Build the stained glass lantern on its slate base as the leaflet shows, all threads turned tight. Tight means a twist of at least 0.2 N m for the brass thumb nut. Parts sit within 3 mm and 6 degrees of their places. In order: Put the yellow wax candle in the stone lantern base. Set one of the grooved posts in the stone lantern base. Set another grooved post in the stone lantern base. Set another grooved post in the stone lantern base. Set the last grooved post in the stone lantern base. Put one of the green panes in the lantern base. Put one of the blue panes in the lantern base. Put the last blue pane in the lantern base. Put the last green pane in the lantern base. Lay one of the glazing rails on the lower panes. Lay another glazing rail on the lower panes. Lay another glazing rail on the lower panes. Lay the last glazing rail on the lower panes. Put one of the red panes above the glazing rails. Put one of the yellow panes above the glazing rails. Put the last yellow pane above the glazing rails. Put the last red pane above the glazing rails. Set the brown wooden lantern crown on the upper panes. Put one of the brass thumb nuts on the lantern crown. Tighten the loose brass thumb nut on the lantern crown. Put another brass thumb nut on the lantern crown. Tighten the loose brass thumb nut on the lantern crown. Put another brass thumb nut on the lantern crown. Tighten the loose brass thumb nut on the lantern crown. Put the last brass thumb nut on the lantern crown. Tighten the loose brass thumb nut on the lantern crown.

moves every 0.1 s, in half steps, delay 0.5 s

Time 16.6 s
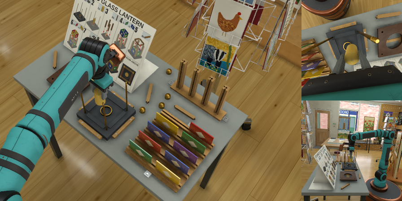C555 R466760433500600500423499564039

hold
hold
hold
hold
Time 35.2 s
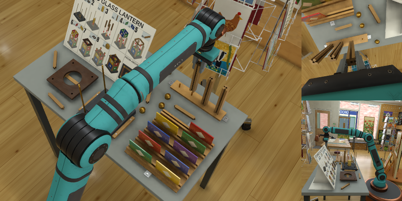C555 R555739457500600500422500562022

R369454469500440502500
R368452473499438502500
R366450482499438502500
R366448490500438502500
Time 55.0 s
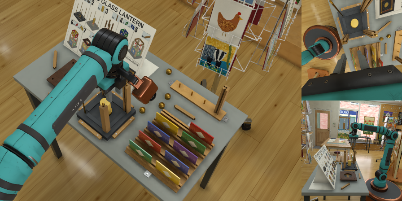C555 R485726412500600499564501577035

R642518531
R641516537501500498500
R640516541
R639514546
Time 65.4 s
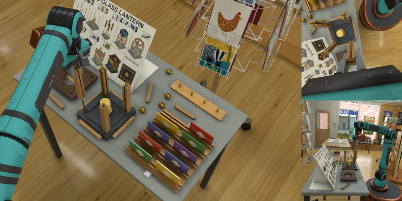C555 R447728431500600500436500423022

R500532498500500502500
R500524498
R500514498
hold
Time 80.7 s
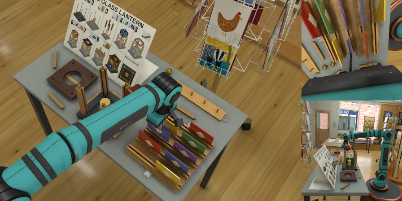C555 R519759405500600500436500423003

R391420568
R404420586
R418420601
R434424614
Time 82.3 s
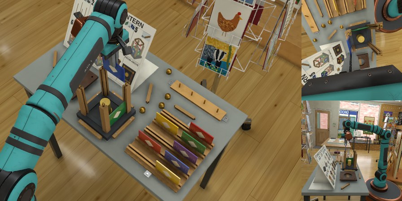C555 R478723443500600500436500423003

R501508498
R501512498
R501510498
R500510498
R500506498
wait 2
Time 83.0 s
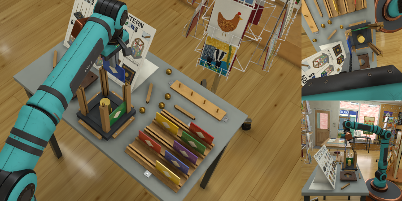C555 R478725443500600500436500423003

R499498496
hold
hold
hold
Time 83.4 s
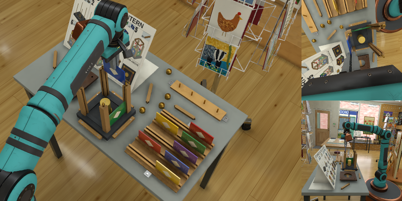C555 R478727443500600500436500423003

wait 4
R500514498
R500536498
R501566498
R501586498
R499600496
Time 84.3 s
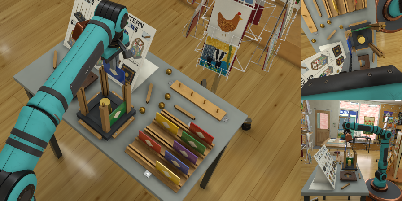C555 R478727443500600500436500423003

R499604496
R500602498
R500596498
R500580498
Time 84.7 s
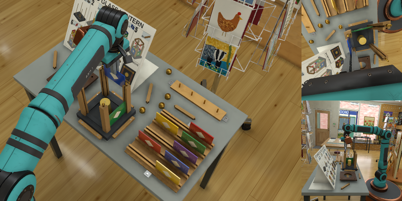C555 R478737443500600500436500423003

R500560498
R500538498
R500526498
hold
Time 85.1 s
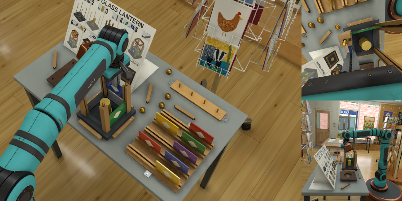C555 R478757443500600500436500423003

R500504498
hold
hold
R500502498500500502513
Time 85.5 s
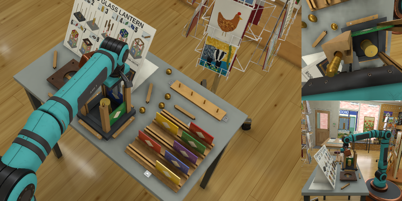C555 R478766443500600500436500423003

hold
hold
hold
hold
hold
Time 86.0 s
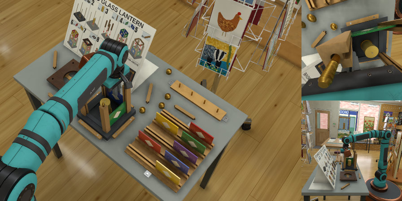C555 R478767443500600500436500423003

hold
R500476498502500500512
R500450498
R501412496
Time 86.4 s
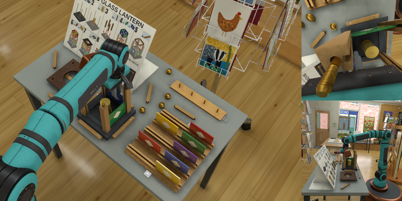C555 R478767443499600500436500423016

R504386493
R512370483
R523366469
R541376451
R555392433
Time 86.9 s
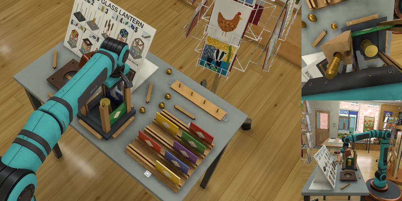C555 R478762443499600501436500423028

R573424412498500499500
R584454399
R590486391
R592506388
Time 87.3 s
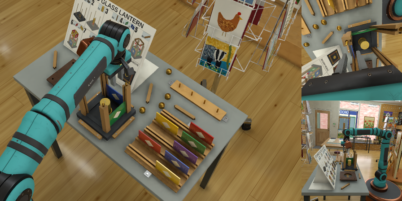C555 R481739440499600501436500423028

R590524391
R590532391
R590536391
R590538391
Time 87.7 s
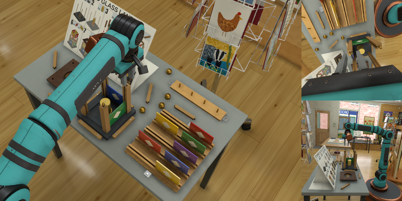C555 R494726424500600501436500423028

R589544393
R585554396
R578572406
R566590418
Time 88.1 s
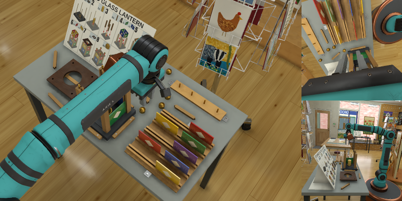C555 R510731405499600501436500423028

R549610438
R534616456
R518602475
R507576488
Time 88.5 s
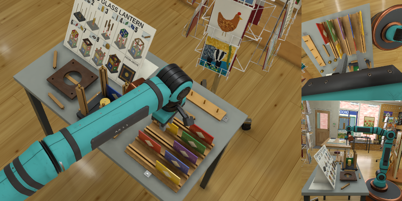C555 R526739386499600501436500423028

R499540496
R498516499
hold
hold
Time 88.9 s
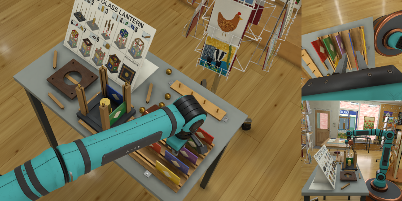C555 R535759376500600500436500423028

hold
hold
hold
R496496501
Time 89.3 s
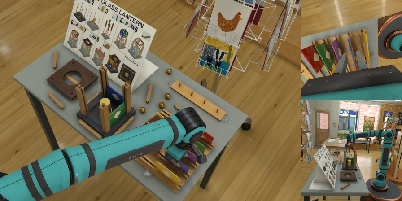C555 R536767375500600500436500423028

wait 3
R498512500
R498526500
R498532500
R496526499
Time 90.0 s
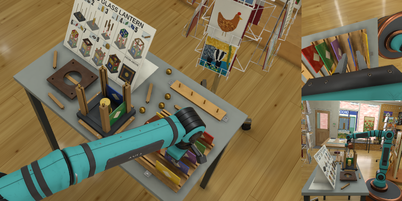C555 R536766375500600500436500423028

R496514499
R498506499
hold
R498498499500500500472
hold
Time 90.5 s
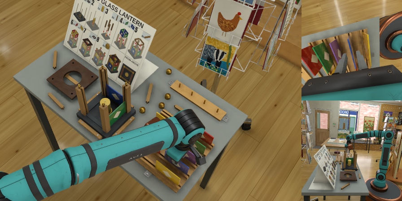C555 R536771375500600500436500423028

hold
hold
hold
hold
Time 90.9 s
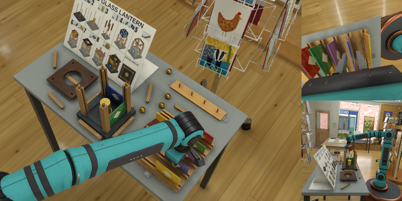C555 R536773375500600500436500423028

R498476500
R498450500
R496412501
R492386502
R480368509
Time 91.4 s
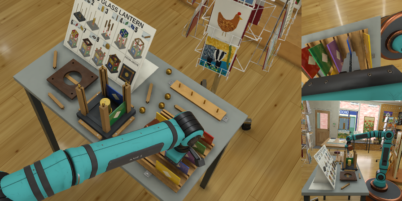C555 R535772375500600500436500423003

R464366519
R442374533
R424386544
R406406552
